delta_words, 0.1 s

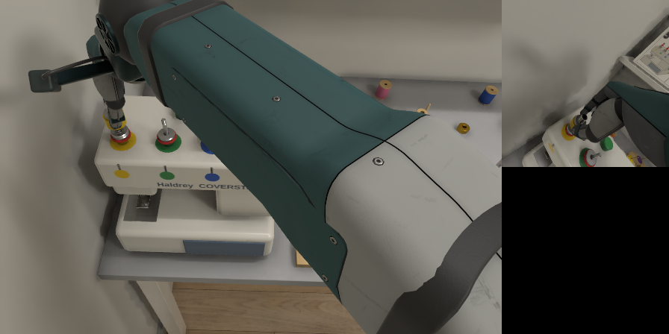R -171 385 361, -20 98 -5, -38 -3 92, 13, tips 15 25 125, 15 63 126, 6 43 74. Base. Camera 687, 3 82 57, 100 -4 0

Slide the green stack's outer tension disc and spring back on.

R right 0 tipaway 0 close 13t500505499i501496499m500500498 B500500500
